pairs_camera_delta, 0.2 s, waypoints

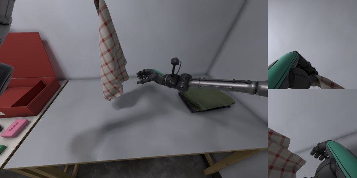R 29 -60 545, -95 22 20, 2 -62 78, 60, tips 15 9 125, 21 84 125, 4 84 126, -13 85 122, -28 86 109. L -123 -325 328, -6 22 97, 8 97 -21, 0, tips 16 -42 124, 22 -51 126, 4 -44 124, -12 -47 122, -28 -49 109. Base. Head 0 30. Camera 511, 0 -77 -64

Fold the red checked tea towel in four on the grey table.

R: position x=-5 y=-11 z=+7 rotation rx=+0.5 ry=-5.1 rz=-4.8 grip=+1 thumb thumb_x=+0 thumb_y=-1 thumb_z=+0 index index_x=+0 index_y=+1 index_z=+0 middle middle_x=+0 middle_y=+0 middle_z=+0 little little_x=+0 little_y=+0 little_z=+0 | L: position x=+0 y=+0 z=+0 thumb thumb_x=+5 thumb_y=-42 thumb_z=-27 index index_x=-4 index_y=+27 index_z=-15 middle middle_x=+2 middle_y=+10 middle_z=-6 little little_x=+0 little_y=-1 little_z=+0 | base forward=+0 left=+0 turn_left=+0.0 | head pan=-0.1 tilt=-0.2
